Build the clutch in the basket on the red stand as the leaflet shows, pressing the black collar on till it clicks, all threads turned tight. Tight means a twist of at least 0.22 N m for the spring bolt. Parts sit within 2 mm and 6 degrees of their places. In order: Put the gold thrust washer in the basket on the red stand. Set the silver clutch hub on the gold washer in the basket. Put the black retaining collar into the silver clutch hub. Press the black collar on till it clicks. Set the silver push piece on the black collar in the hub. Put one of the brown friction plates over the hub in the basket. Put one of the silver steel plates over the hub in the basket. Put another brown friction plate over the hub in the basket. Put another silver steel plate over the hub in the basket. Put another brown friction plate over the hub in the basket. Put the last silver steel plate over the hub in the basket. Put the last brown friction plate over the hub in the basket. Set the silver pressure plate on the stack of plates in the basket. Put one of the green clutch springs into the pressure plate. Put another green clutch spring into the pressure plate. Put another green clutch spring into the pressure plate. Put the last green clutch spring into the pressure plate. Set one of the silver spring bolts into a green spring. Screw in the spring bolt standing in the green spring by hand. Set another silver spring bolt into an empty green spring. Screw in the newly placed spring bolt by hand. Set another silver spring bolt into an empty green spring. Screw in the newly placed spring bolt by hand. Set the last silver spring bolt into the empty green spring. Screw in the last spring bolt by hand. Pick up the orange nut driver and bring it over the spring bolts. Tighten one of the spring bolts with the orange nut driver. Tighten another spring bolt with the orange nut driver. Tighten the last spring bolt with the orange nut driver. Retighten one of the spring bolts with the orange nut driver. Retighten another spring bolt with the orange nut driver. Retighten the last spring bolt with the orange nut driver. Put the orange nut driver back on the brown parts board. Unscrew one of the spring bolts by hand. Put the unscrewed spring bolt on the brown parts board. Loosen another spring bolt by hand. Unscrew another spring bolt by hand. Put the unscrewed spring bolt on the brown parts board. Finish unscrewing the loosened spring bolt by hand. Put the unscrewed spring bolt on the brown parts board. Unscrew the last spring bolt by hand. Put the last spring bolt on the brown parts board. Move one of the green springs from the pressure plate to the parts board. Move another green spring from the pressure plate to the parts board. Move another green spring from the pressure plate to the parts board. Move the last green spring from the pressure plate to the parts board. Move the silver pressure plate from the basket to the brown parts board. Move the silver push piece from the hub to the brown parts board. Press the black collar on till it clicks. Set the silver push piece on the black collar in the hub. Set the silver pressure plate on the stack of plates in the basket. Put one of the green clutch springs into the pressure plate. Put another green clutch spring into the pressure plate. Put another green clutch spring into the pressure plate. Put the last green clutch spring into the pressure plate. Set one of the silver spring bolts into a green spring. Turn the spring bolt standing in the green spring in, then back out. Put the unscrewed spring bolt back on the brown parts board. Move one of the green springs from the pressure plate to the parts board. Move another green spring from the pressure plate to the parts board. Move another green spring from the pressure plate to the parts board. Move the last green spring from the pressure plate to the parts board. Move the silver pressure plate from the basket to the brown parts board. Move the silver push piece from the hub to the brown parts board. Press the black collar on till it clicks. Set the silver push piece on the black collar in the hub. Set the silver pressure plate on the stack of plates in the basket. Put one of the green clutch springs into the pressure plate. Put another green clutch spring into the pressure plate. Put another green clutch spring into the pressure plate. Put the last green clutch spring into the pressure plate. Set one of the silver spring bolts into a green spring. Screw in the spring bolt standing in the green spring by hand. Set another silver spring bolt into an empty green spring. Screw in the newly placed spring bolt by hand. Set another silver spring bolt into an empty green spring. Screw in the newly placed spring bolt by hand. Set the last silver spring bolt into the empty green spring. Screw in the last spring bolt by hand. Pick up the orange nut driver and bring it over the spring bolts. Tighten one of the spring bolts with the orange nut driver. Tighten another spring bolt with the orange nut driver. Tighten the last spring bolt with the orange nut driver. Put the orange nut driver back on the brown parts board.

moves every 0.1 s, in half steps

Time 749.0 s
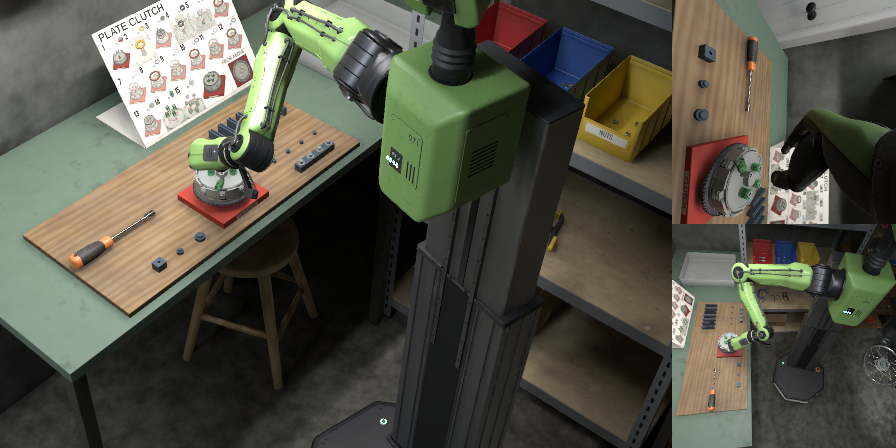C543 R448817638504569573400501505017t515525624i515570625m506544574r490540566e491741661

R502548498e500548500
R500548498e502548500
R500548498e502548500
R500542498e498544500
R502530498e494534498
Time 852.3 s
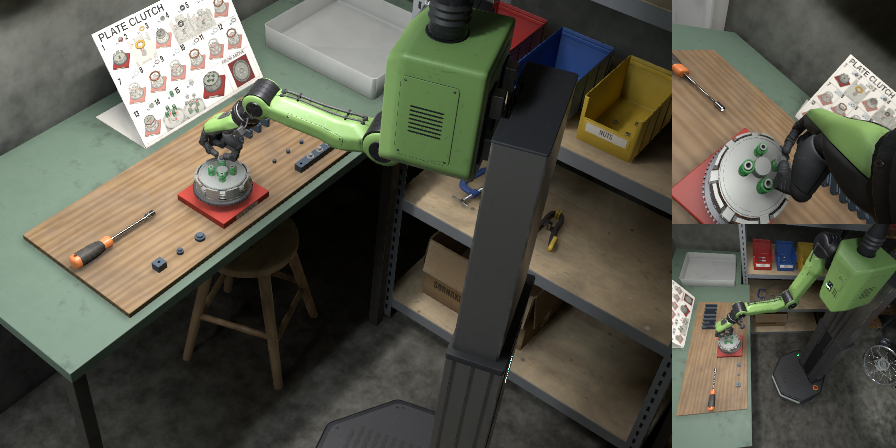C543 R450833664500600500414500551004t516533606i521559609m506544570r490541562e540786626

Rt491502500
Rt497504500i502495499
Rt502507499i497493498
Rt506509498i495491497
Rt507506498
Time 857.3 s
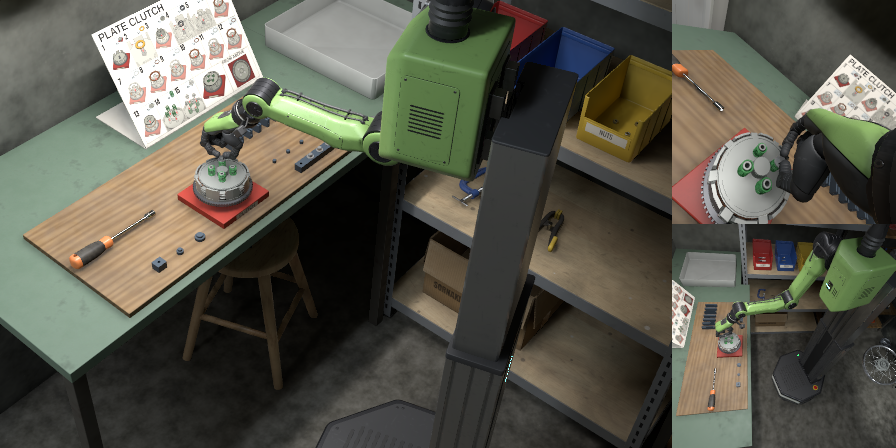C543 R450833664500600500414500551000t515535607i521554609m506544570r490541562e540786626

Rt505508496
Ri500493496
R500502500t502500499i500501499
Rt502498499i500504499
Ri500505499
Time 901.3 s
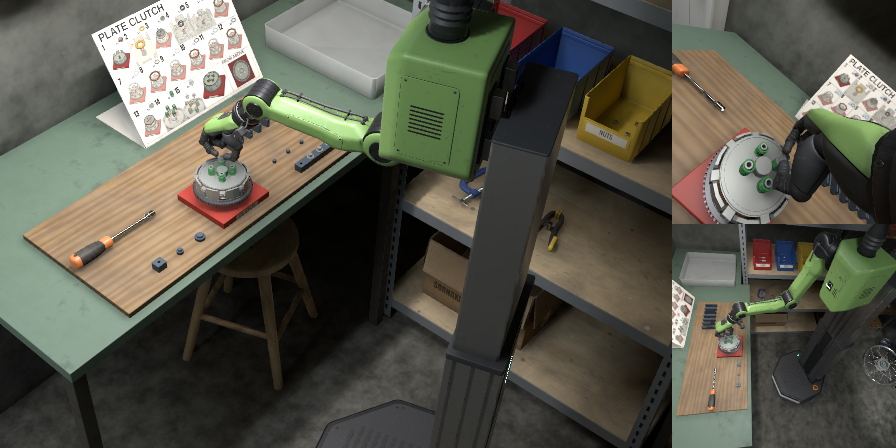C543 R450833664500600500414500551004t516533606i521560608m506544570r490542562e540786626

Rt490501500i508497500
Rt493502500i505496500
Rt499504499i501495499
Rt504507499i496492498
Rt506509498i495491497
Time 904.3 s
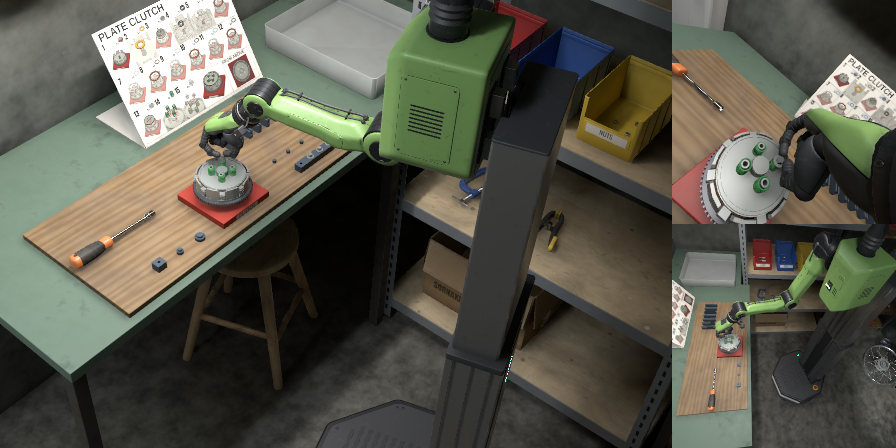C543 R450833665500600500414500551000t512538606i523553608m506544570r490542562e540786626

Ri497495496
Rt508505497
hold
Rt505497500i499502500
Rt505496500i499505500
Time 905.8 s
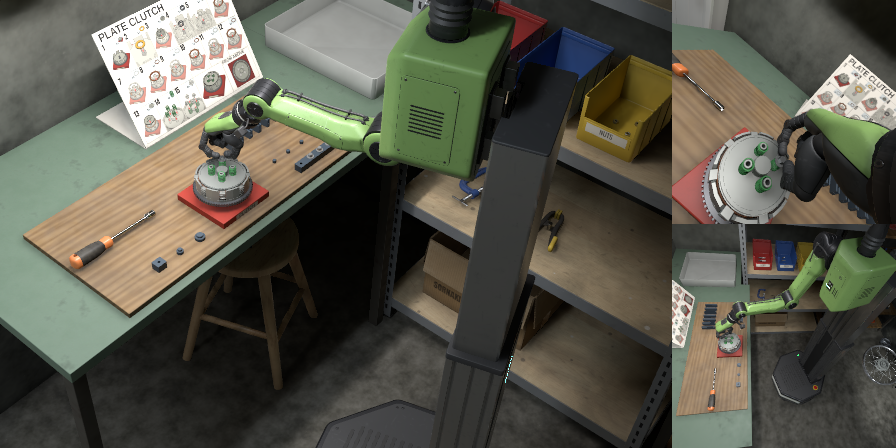C543 R450833664500600500414500551000t511537607i524554609m506544570r490542562e540786626

Ri497494497
Rt506506497i498494496
Rt506506496
Ri497494495
Rt506507495i497494495
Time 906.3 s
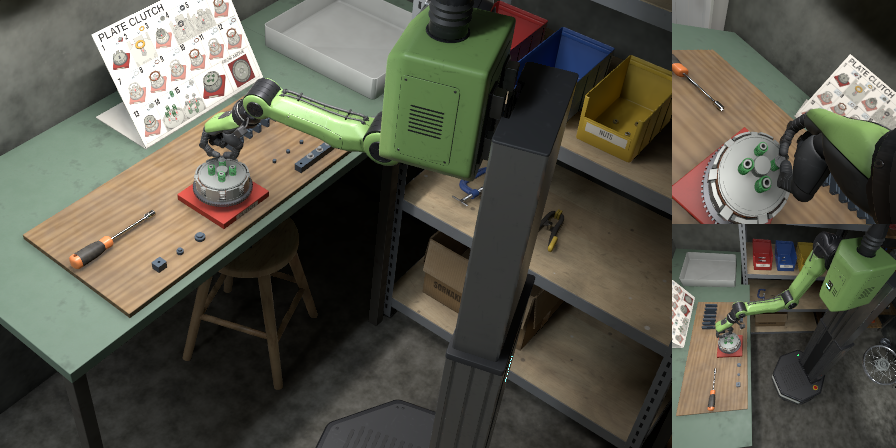C543 R450833664500600500414500551000t514536607i523554609m506544570r490542562e540786626

Rt506507495
hold
Rt505508496i499493496
Rt502499499i498502499
Rt502498499i498505499
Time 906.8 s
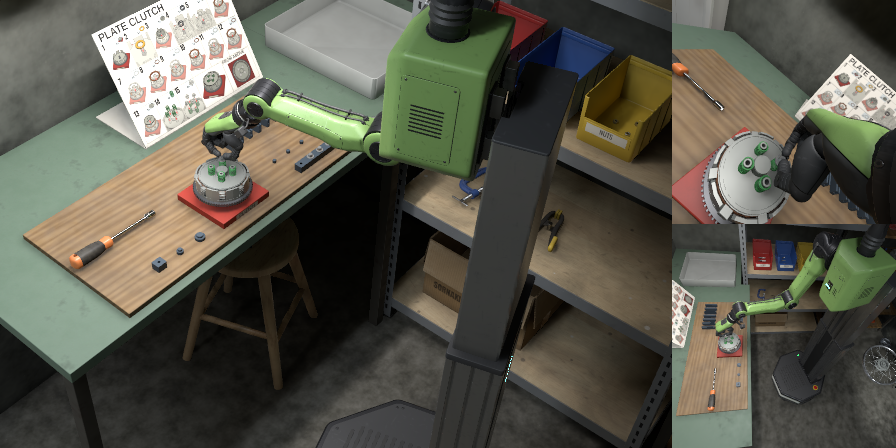C543 R450833664500600500414500551001t518534606i519556608m506544570r490542562e540786626

hold
Rt497498500i502503500
Rt493500500i506500500
Rt491501500i509497500
Rt493502500i507496500
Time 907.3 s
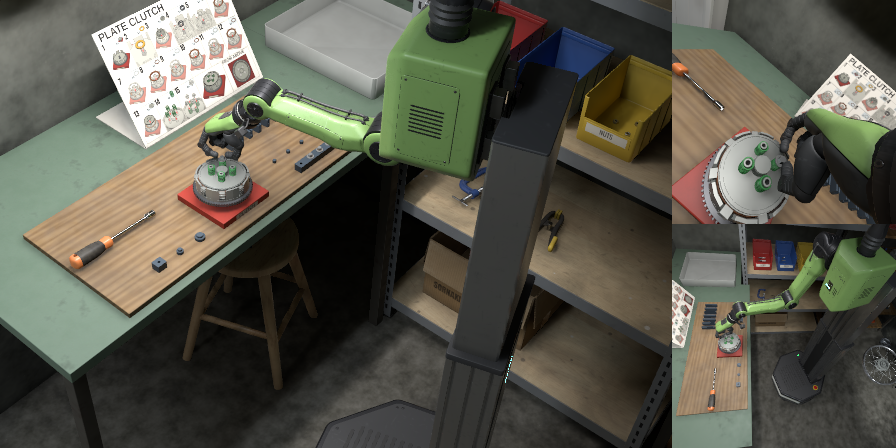C543 R450833664500600500414500551003t511534606i526558608m506544570r490542562e540786626

Rt497503500i502495500
Rt503507499i497493498
Rt506509498i495491497
Rt506506498
Rt506505498i496494497
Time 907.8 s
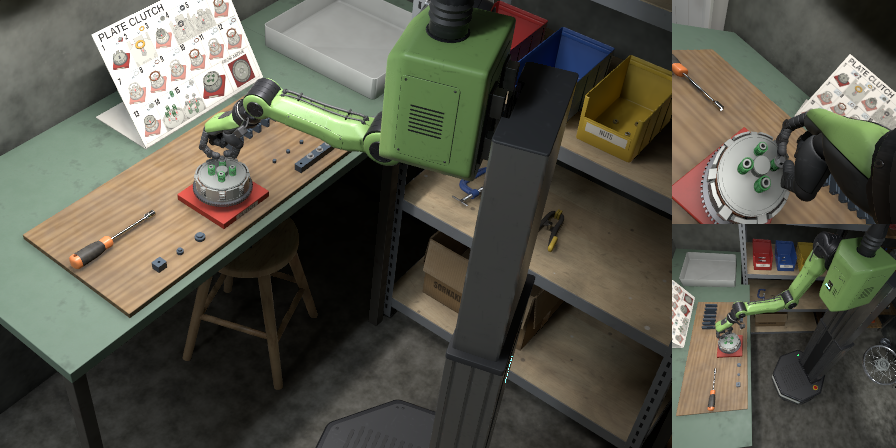C543 R450833664500600500414500551000t510538606i526552608m506544570r490542562e540786626

hold
hold
Rt506505497
hold
hold
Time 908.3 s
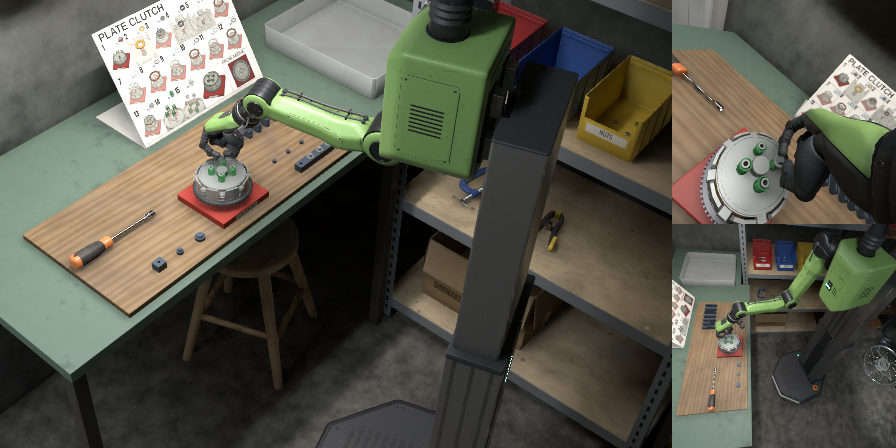C543 R450833665500600500414500551000t511537606i524553608m506544570r490542562e540786626

Rt506505497
hold
Rt504505497i497495496
Rt502501499i498499498
Rt500497499i501504499
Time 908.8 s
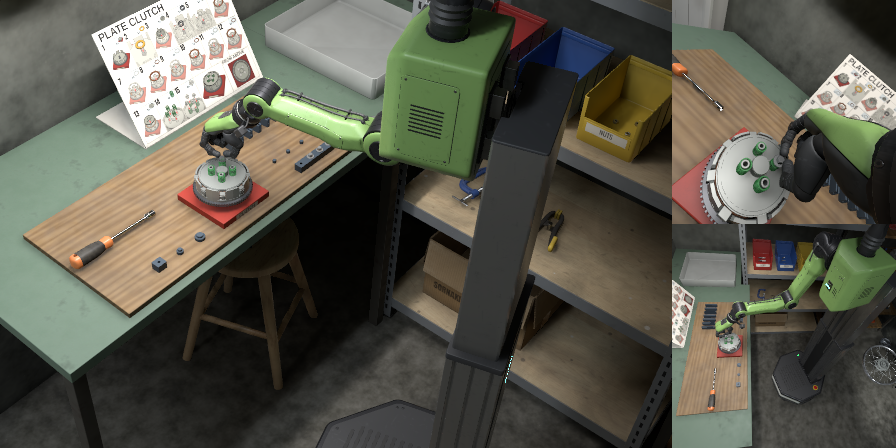C543 R450833664500600500414500551000t512537606i522554608m506544570r490542562e540786626

Rt500496500i503505500
Rt501496501i501505501
Rt503497501i498503501
Rt505498500i496502500
Rt505499500i496501500
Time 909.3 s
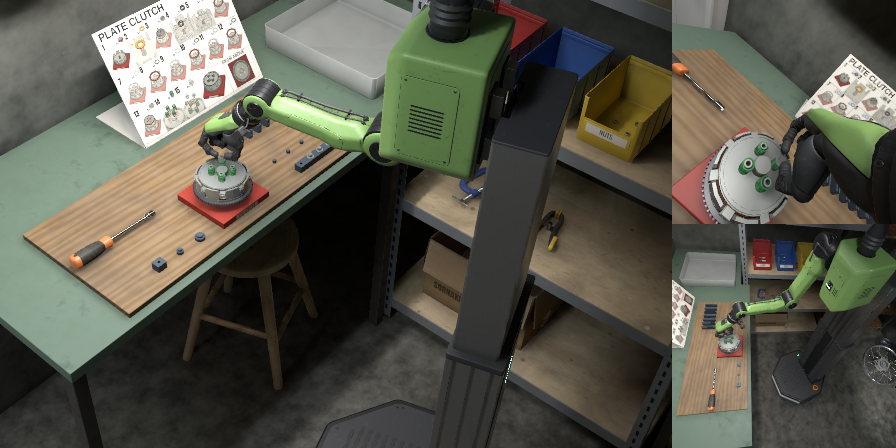C543 R450833664500600500414500551005t516532606i521560608m506544570r490542562e540786626

Rt499500500i501500500m500500501r500500501
Rt500500501i499502500m500499503r500499503
Rt501499501i498503500m500499504r500499504
Rt502501500i497501500r500499503
hold
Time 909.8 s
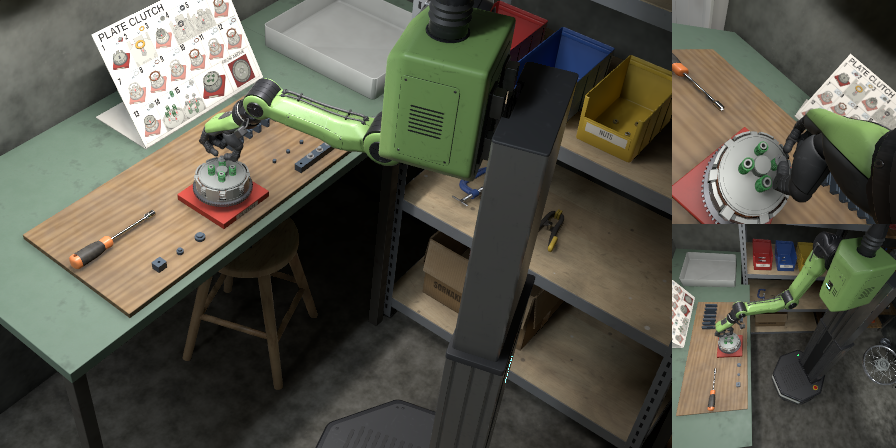C543 R450833664500600500414500551005t517533607i519562608m506543574r490541566e540786626

hold
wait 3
R500488500t500497500i499502499
R504478502t500499500i499500500
R525478515500508500500
R550490529500516500500t500501500i500499500
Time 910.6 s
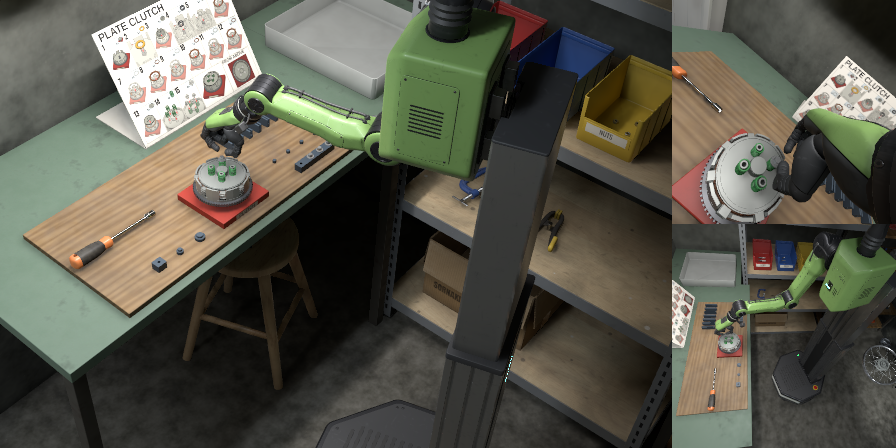C543 R452830665500600500415500552005t517532606i518562608m506543574r490540566e542786627

R571508544500522500500
R581522548500526500500
R585528549500526500500
R585528549500526500500
R587528549500526500500
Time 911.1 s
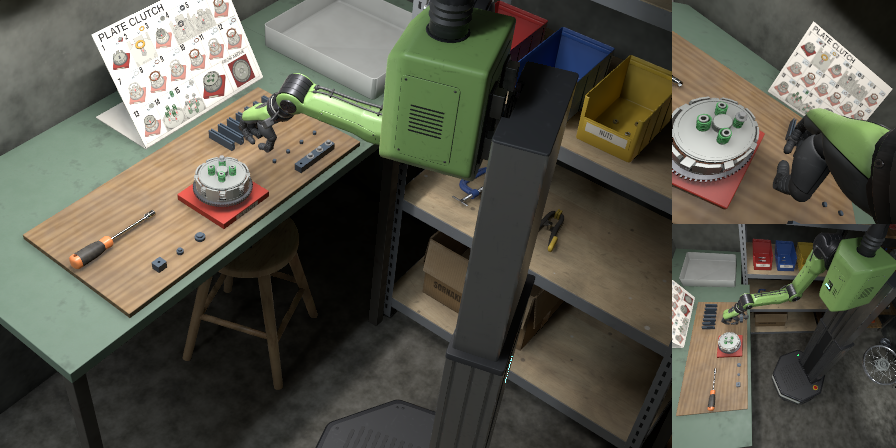C543 R472835677500600500428500570005t517533606i518561608m506543574r490540566e559787634

R589528549500526500500
R589526549500526500500
R587524549500526500500
R581522544500524500500
R572518538500520498500
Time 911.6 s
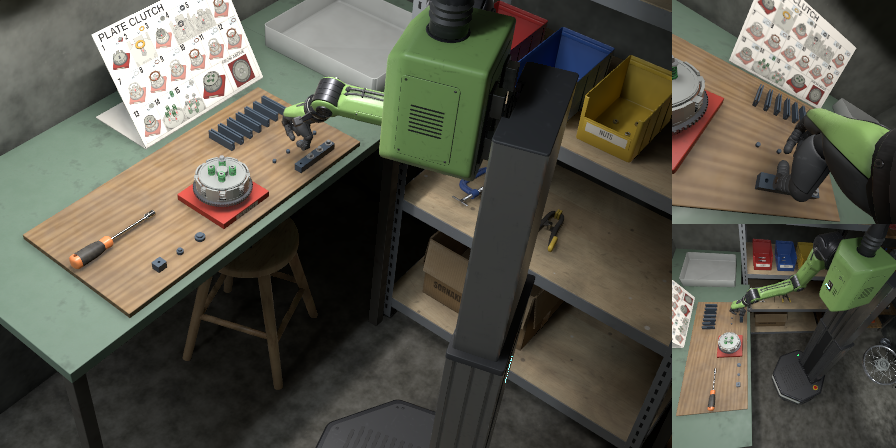C543 R494841689499600500446500584005t517533606i518561608m506543574r490540566e577784641

R554512529502514498500
R535508520500510500500
R517504509
R506500504500502500500
hold
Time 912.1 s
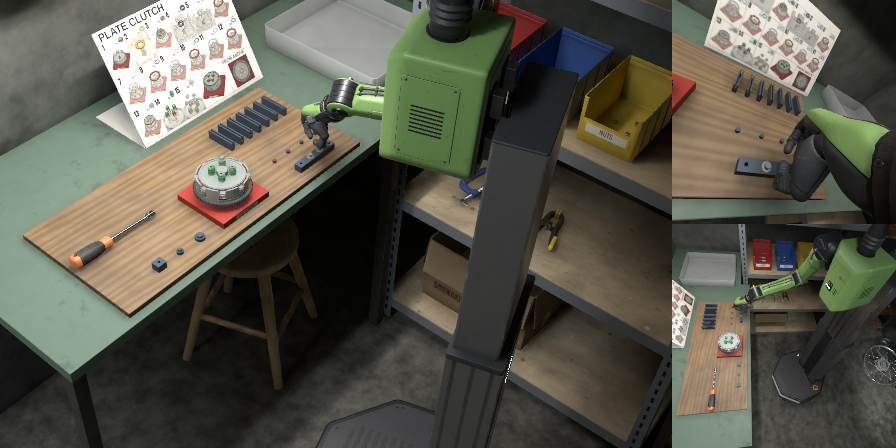C543 R502843693500600500453500588005t517533606i518561608m506543574r490540566e582781644

hold
hold
R496512498500496500500
R494524496500492500500
R492536494500490498500
R490538495500490500500
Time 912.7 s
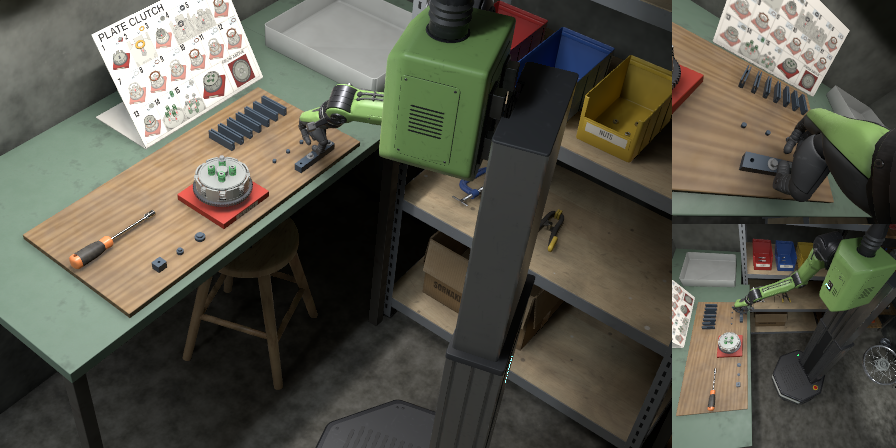C543 R501849692500600500448500586005t517533606i518561608m506543574r490540566e581782643

R492534494500492500500
R498524498500494500500
R500512500
hold
R500500500
Rt500503500i500496500
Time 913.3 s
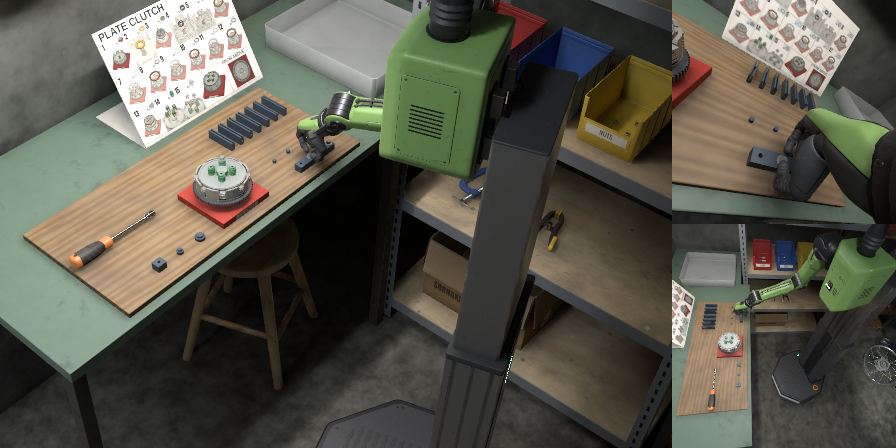C543 R501853692500600500445500584005t517533606i518561608m506543574r490540566e578783641

Rt500504500i500495500
Ri501495500
Rt500499500i501495500
Ri500499500
Rt500501498i500498498
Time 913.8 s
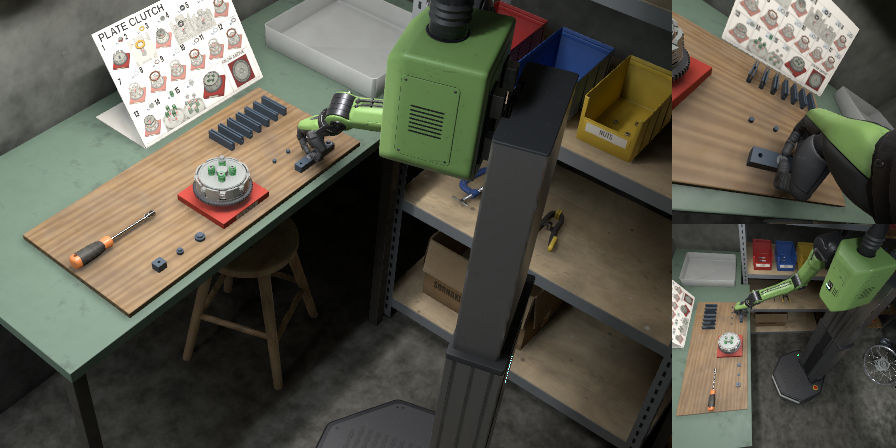C543 R501853692500600500445500584001t517534607i519556608m506543574r490540566e578783641

Rt501503498i500498498m500500497r500500497
hold
Rt501504499i501496499m500500497r500500497
Rt500505498i501495498m500500497r500500497
R500498500m500500497
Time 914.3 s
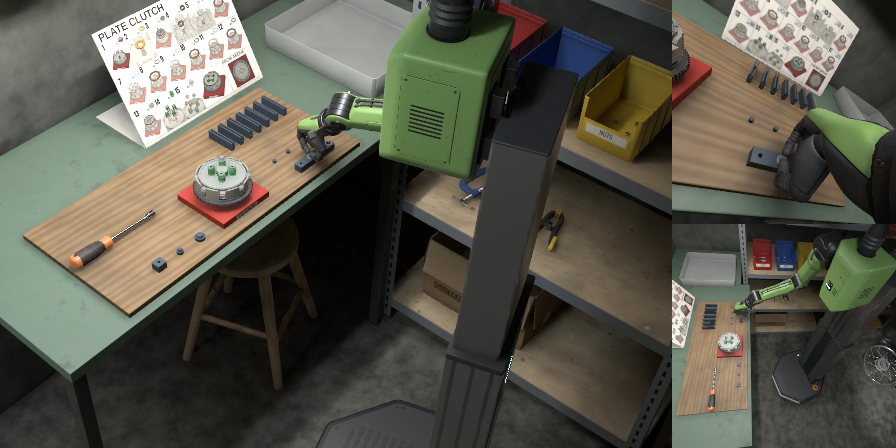C543 R501853692500600500445500584000t518535606i519555608m506544570r490540562e578783641

R500490500500502500500t501507497i501494497m500500497r500500497
R500478500500504500500t501507497m500500497r500501497
R498470498500504500500m500500497
R492470492m500500497r500501498
R475470481498498500500
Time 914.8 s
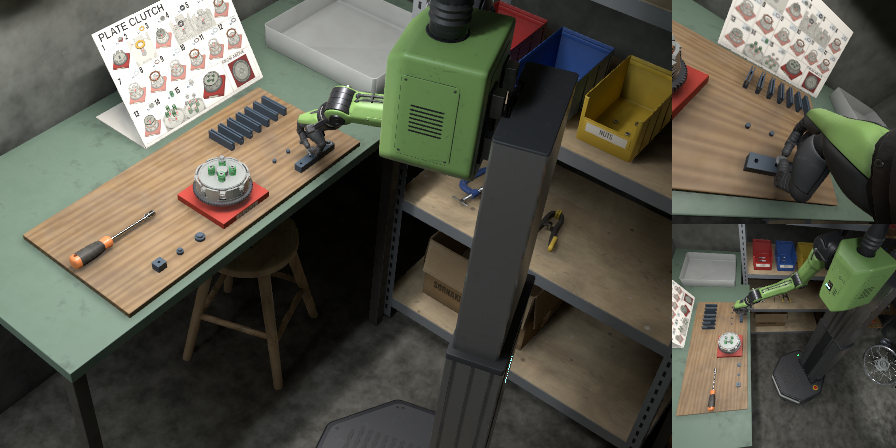C543 R500848692500600500447500585000t517535606i519555608m507544565r490542558e580783642

R454470469498492498500m500501498r500501498
R433470454498484498500
R417470441498476498500
R410470433496474498500
R408468431496474500500
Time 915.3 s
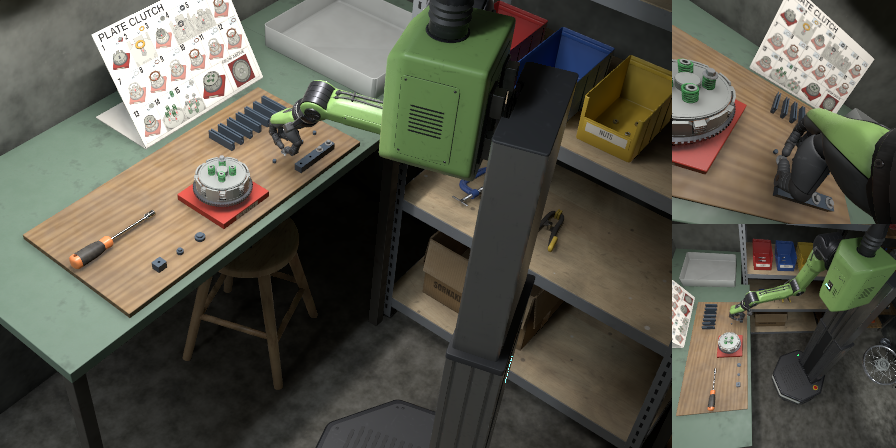C543 R483840680502600498435503576000t517535606i519555608m506545563r490542556e568787635

R410464431496474500500
R412460431496472500500
R410458433496472498500
R408460437496474498500
R407468449496476498500
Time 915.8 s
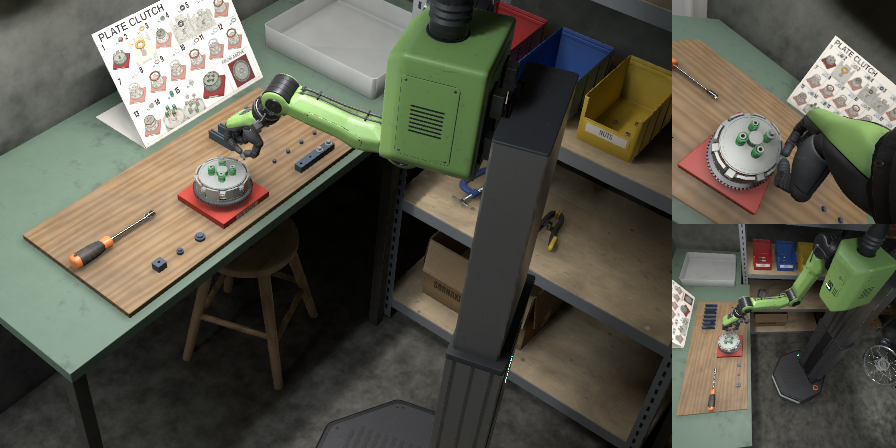C543 R460830663503600495419505558000t517535606i519555608m506545563r490542556e547788626

R412476463498478500500
R431486476498484500500
R453492485498490500500
R478498493500494500500
R492498498
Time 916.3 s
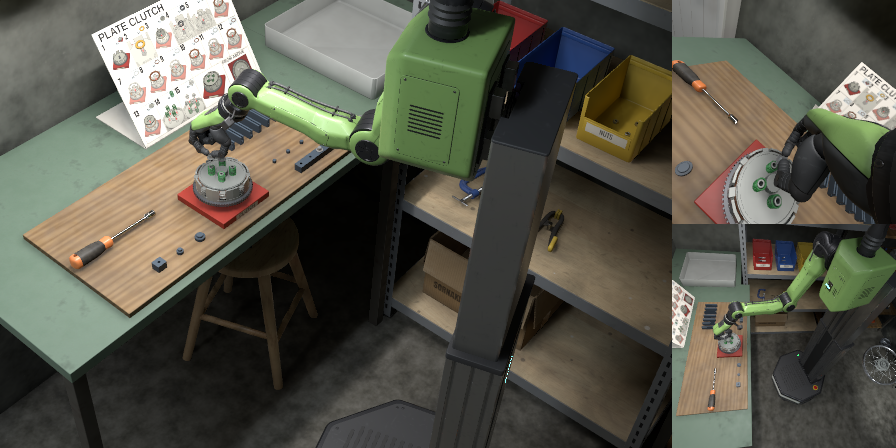C543 R445826657505600494412507547000t517535606i519555608m506545563r490542556e533784624

hold
hold
hold
R500502498502498504500
R500506498504496508500
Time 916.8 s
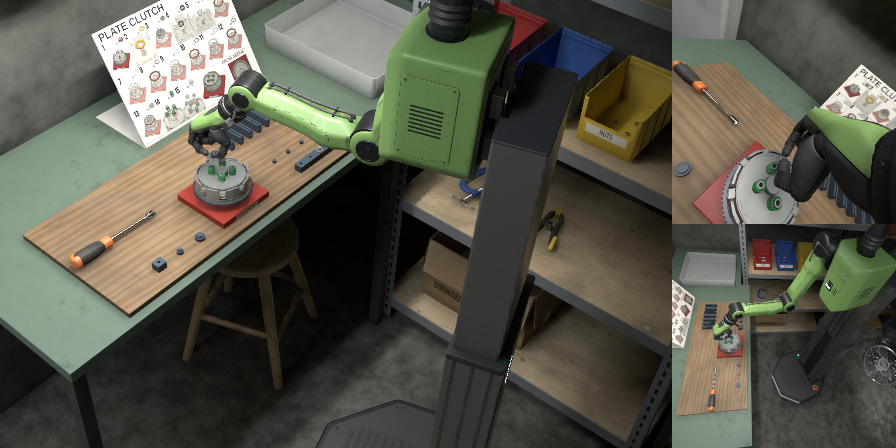C543 R444827657503600496411504546000t517535606i519555608m506545563r490542556e533784624

R500510498509494512500
R500510500513490513500
R500510498513490515500
R502508498513490515500
R502506498515490515500
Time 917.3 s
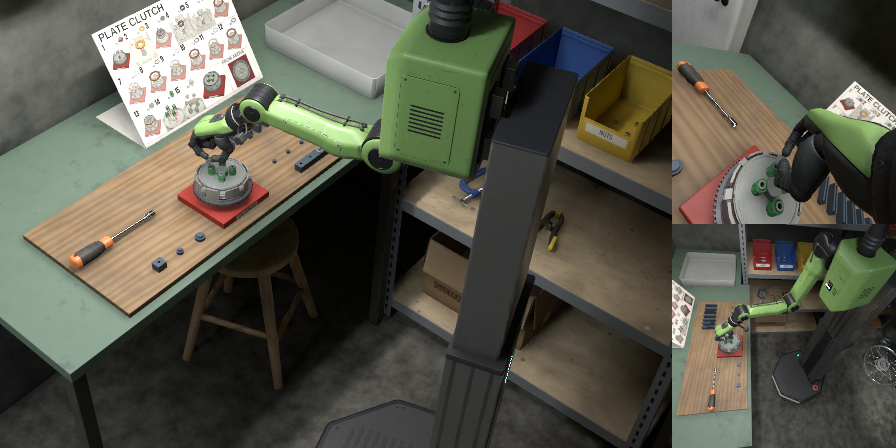C543 R444829657491599506408489539000t517535606i519555608m506545563r490542556e539787621

R502506498515490513500
R504508496511494511500
R502506498506496508500
R502508498
R500506498
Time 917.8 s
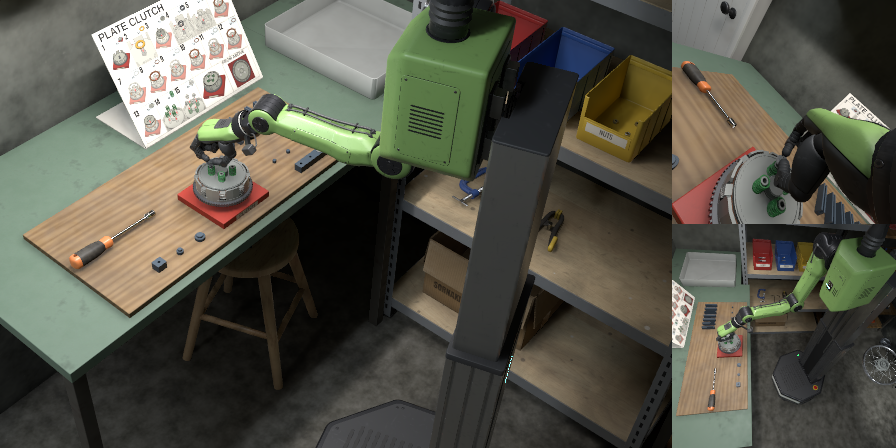C543 R444831657483598512408480533000t517535606i519555608m506545563r490542556e544788619

R504504498
R506502498
R504502498498500496500
R500502500496502492500
R496502502493502488500
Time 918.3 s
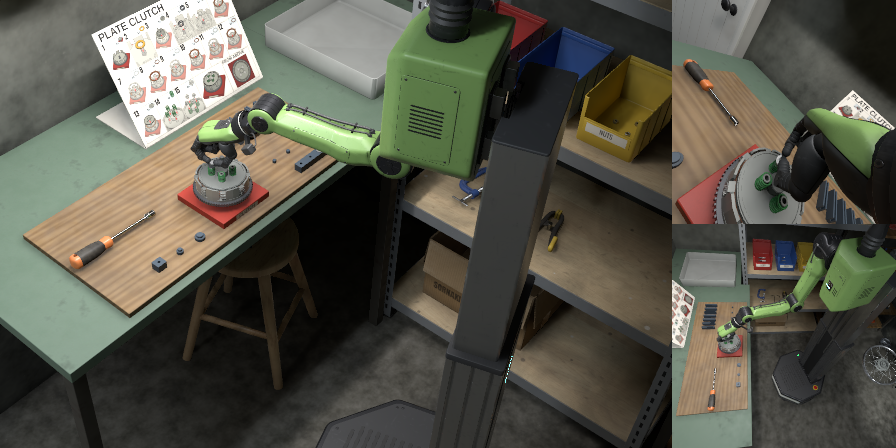C543 R445831657487599510407484534000t518535607i519555608m506545563r490542556e543788619

R496502502491504484500
R494500502491504484500
R494500502491504484500
R496500502491502482500
R496500502491502482500
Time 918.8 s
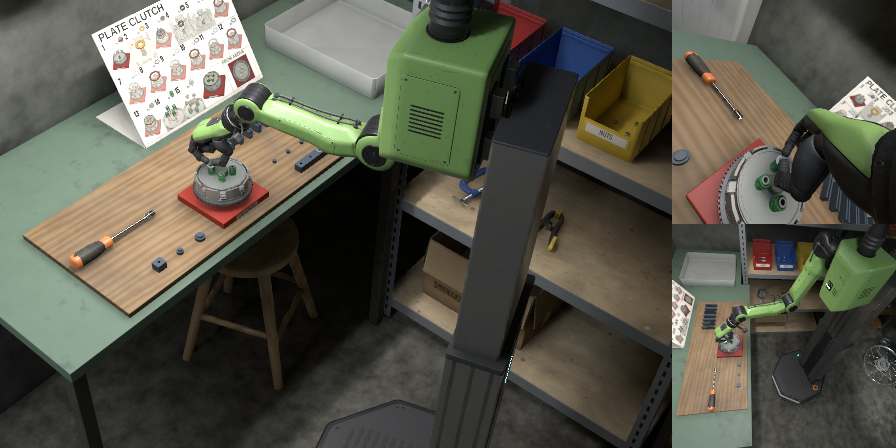C543 R445832657502600503407500537000t518535606i519555608m506545563r490542556e536786622

R496500502493502486500
R496500500493502490500
R498500500496502494500
R500498500
hold
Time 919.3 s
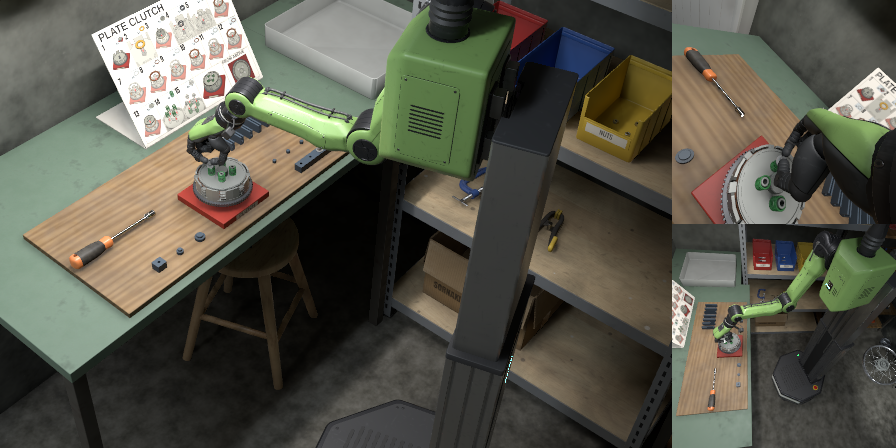C543 R444832657508600499408508539000t517535606i519555608m506545563r490542556e532784624

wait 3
Rt500504498i500497498
Rt500501500i500499500
Rt500498500i500501500
Rt500497500i500503500
Rt500495500i500505500
Ri499507500m500499504r500499503
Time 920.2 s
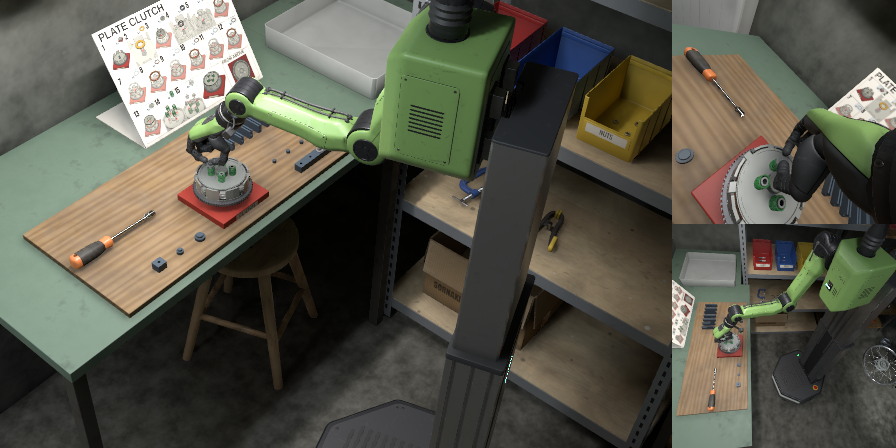C543 R444832657508600499408508539004t517532606i519558608m507545563r490542556e532784624

Rt500498500m500499507r500498506
Rm500499507r500498507
Rm500500506r500499506
R500502500500500502500m500500504r500500504
R500502502500502504500
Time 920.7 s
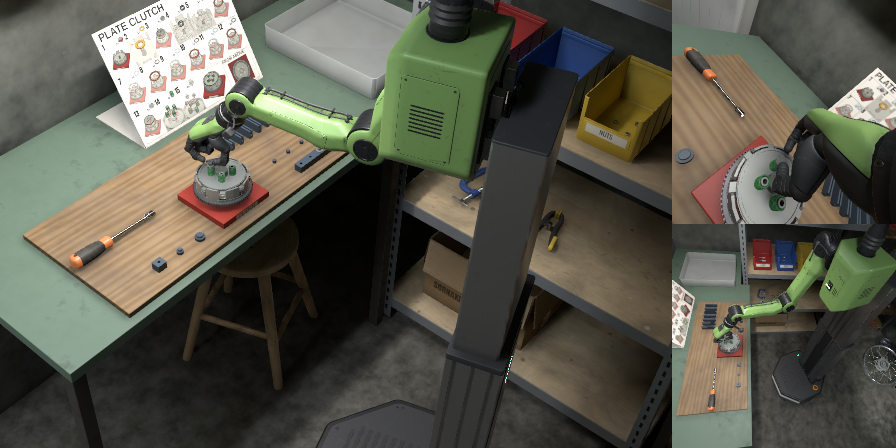C543 R444832657508600499408507539008t517530606i518563608m507543573r490540565e532784623

R500500502500502504500
R500498502500502504500m500500501r500500501
R502500500500502504500
R502502502500502504500
R502500502500502504500
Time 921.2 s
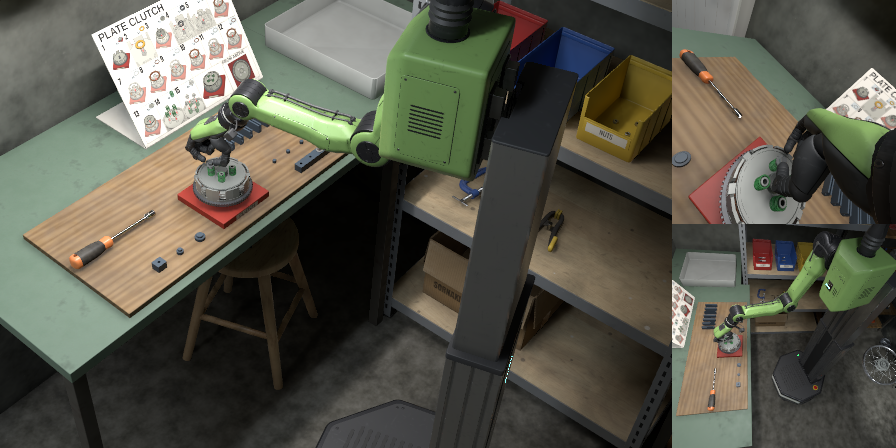C543 R444832657504600499409504541008t517530606i518563608m507543574r490540566e534785623

R502500502500502504500
R502500500500502504500
R500500500500502504500
R500500500500502504500
hold
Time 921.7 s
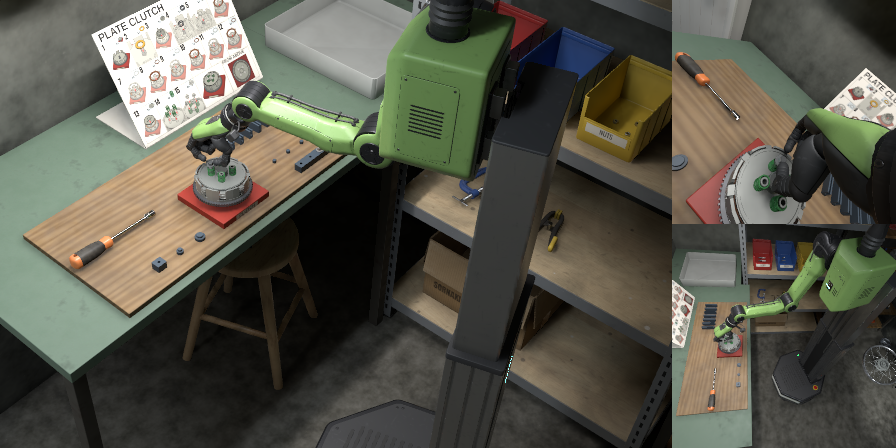C543 R444832658501600500410501543008t517530606i518563608m507543574r490540566e535785623

hold
hold
Rt500505500i500495500
hold
Ri500495500
Ri501494500
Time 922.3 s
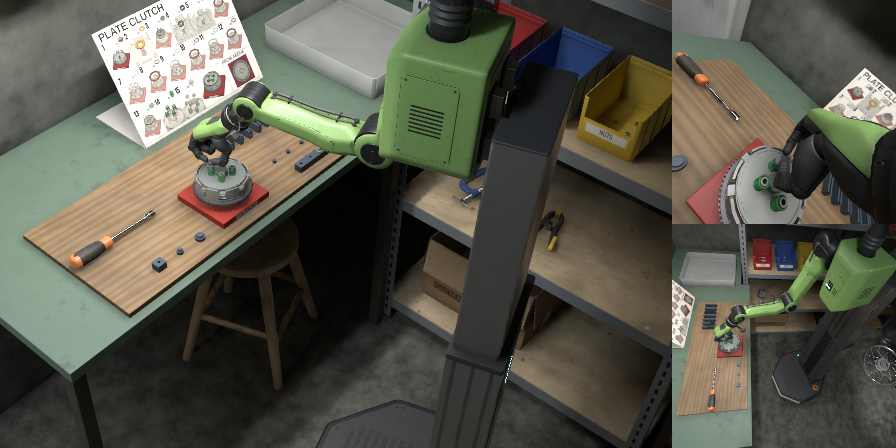C543 R445832658500600500410500543001t517535607i518558608m507543574r490540566e535785623

Rt500501500
Rt500496500i501494500
Rt500499499i500499499
Rt501502498i501497497m500500499r500500499
Rt501504498i501497497m500500497r500500497
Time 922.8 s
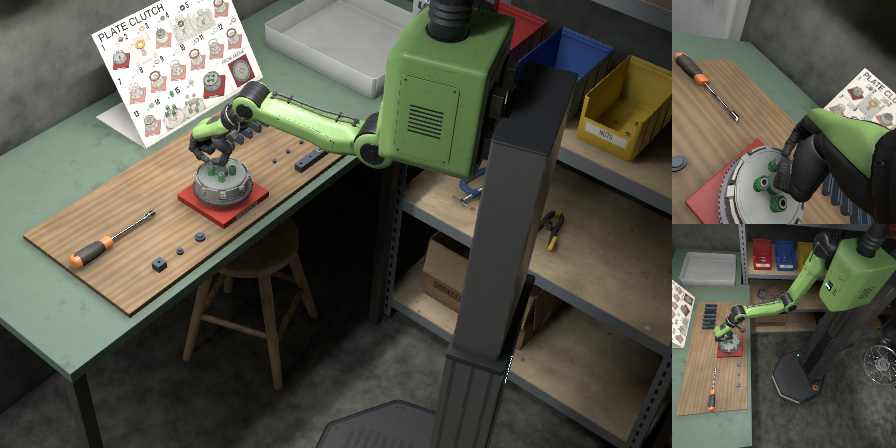C543 R444832658500600500410500543000t518534606i519555608m507543574r490540566e535785623

Rt501504499i501496498
Rt500504498i500494497m500500497r500500497
Rt500505498m500500497r500500497
Rt501506497i501493496m500500497
Rm500500497r500500497
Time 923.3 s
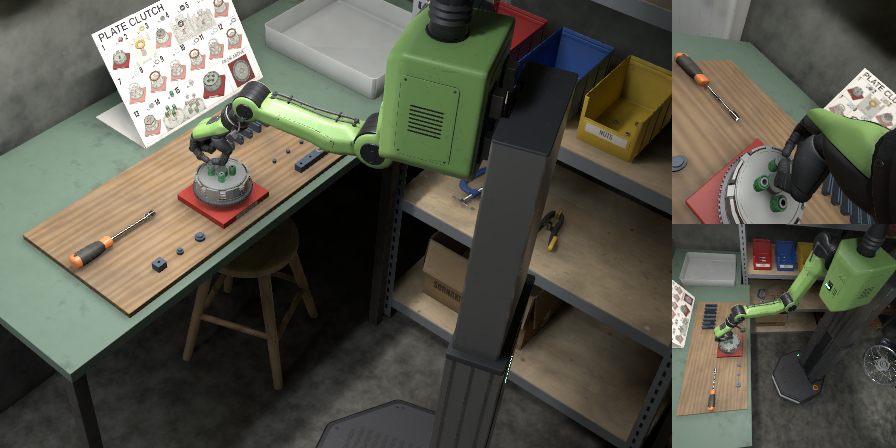C543 R444832658500600500410500543000t517535606i519555608m507543569r490540561e535785623

Rm500500497
Rt500504498i501494497m500500497r500501497
Rt501502499i501496498
Rm500501499r500501499
Rm500501500r500501501
Rt500502499m500501501
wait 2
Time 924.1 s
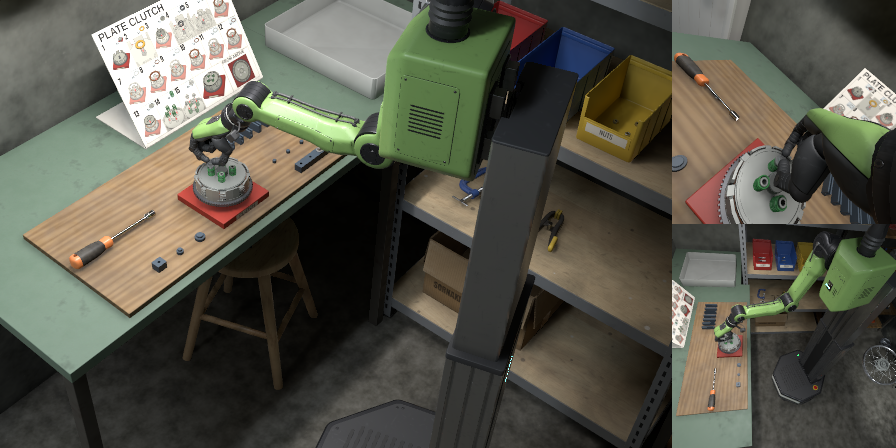C543 R444832658500600500410500543000t518535606i519555608m507545566r490542559e535785623

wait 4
Rt501504498i501498498m500500501r500500501
Rt500498500i500504500m500500502r500500502
Rt499498500i501505500m500500503r500499503
Rt496498500i503503500m500500503
Rt493500500i507500500m500500503r500500502
Rt491501500i507497500r500500502
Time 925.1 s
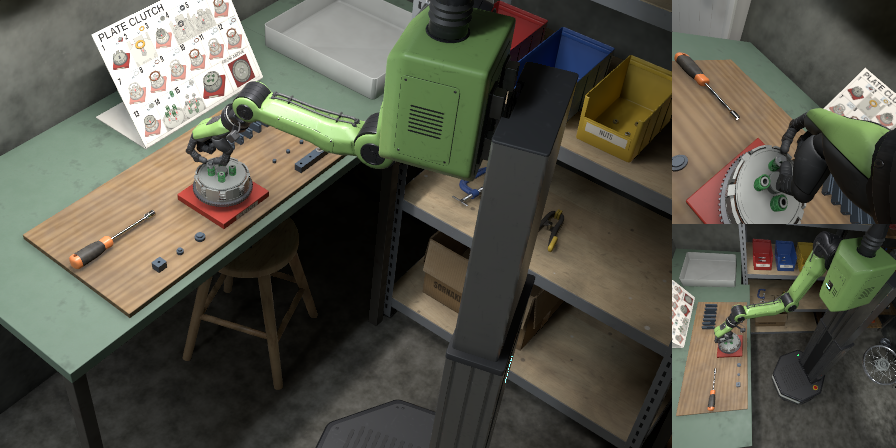C543 R445832658500600500410500543003t512533606i524559608m507544570r490542562e535785623

Rt494502500i504496500m500500502
Rt499504499i500495499
Rt504507499i496492498r500500501
Rt507509498i495491497m500500501
Rt506505499i496493497r500500501
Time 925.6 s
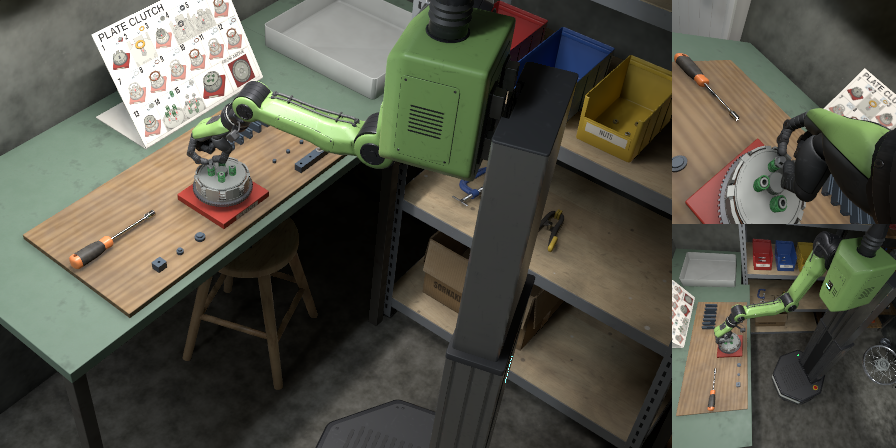C543 R444832658500600500410500543000t510537606i526553609m507544572r490541564e535785623

Rt506505498
Rt507505497
Rt507505497
Rt508506496i495494495r500500501
Rt508506496
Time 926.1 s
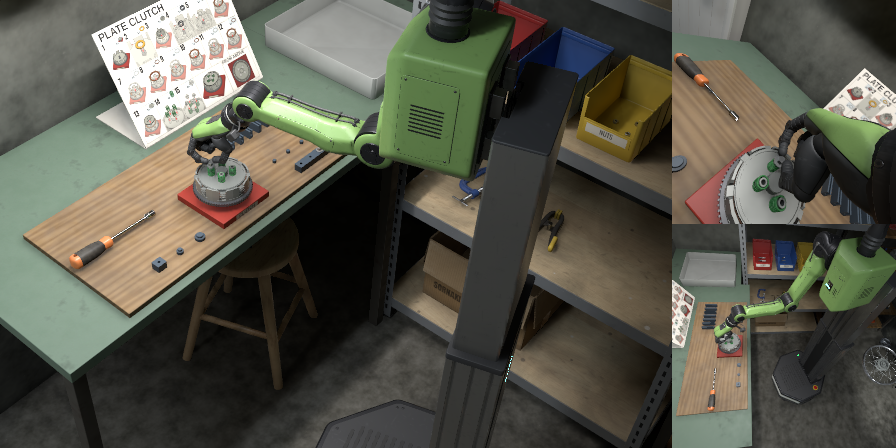C543 R444832658500600500410500543000t513536607i522555609m507544572r490541565e535785623

Rt508507496m500500501
Ri499493496
R500500500
Rt502499499i499501499
Rt503498499i500504499
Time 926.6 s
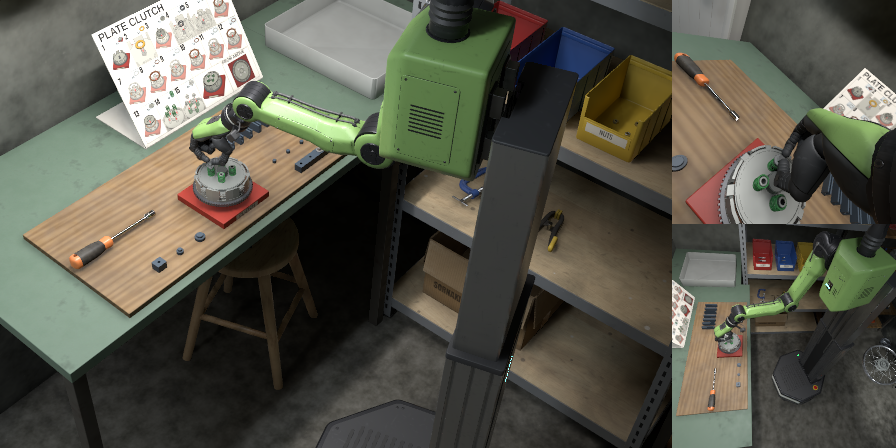C543 R445832658500600500410500543000t518535606i519555608m507544573r490541565e535785623

Rt502497499i499505499
Rt498498500i501504500
Rt493499500i505501500
Rt490501500i509498500
Rt491502500i508496500
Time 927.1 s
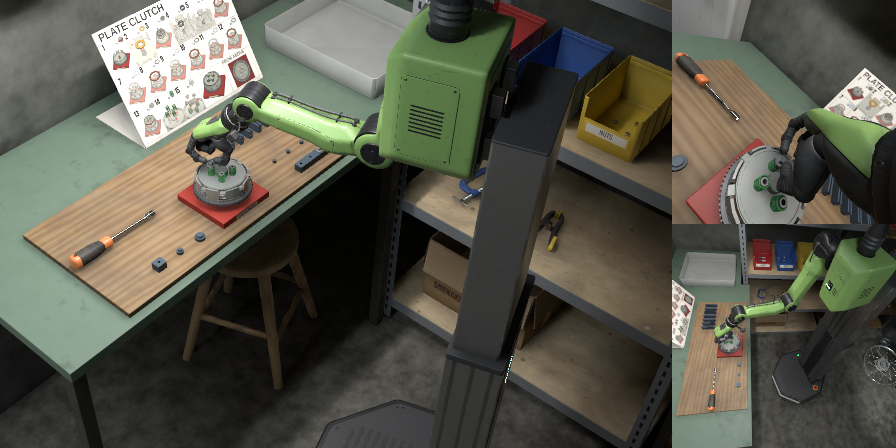C543 R445832658500600500410500543003t511533606i525558608m507544573r490541565e535785623

Rt496504500i503495500
R500500500t502506499i498493498
Rt506509498i495491497
Rt506506499i495493497
Rt506505498
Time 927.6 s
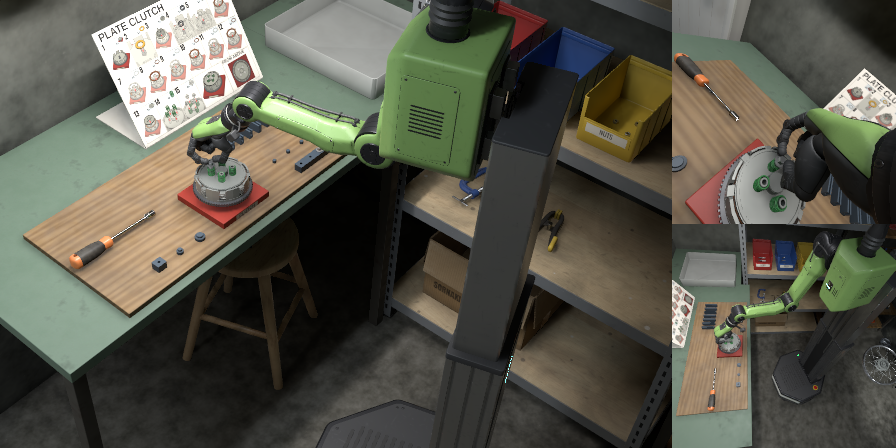C543 R444832658500600500410500543000t511537607i525554609m507544573r490541565e535785623

hold
Rt506506497
Rt506506496
Rt506507496i497493495
Rt506507496
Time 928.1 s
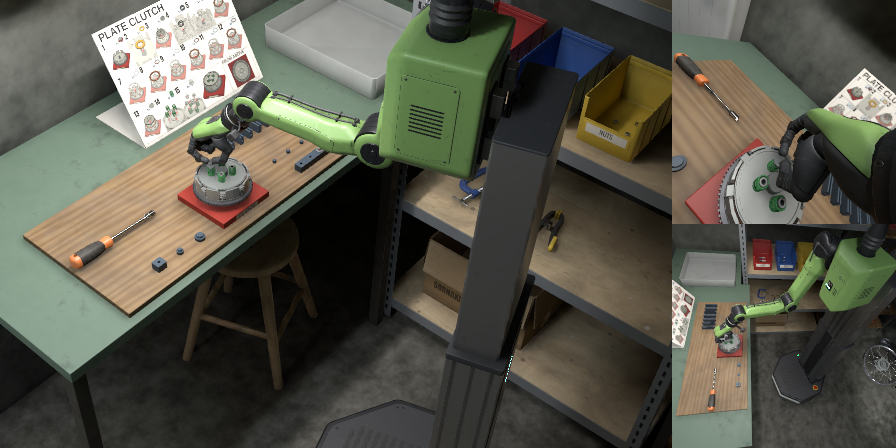C543 R444832658500600500410500543000t515535607i522554609m507544573r490541565e535785623

Ri497493496
Rt505508496
Rt502500499i499500499
Rt502499499i500503500
Rt502498499i499505500
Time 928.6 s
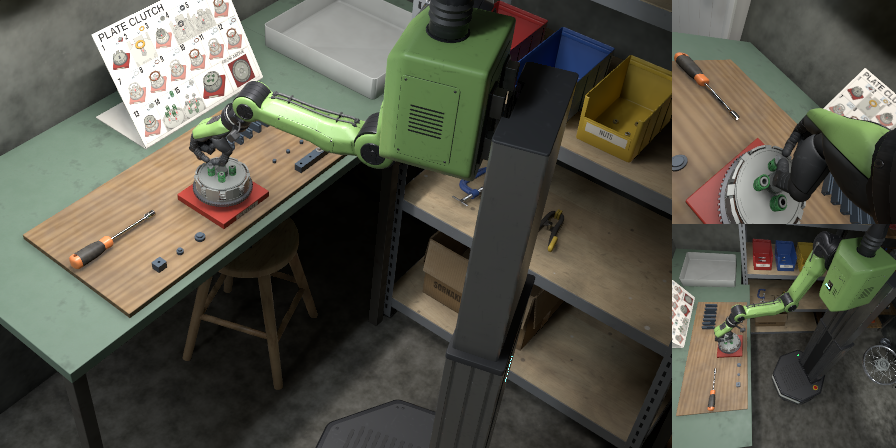C543 R445832658500600500410500543001t519534606i519556608m507544573r490541565e535785623

Rt500498499i500504500
Rt495499500i504502500
Rt491500500i508499499
Rt489501501i508497500
Rt493502500i504496500
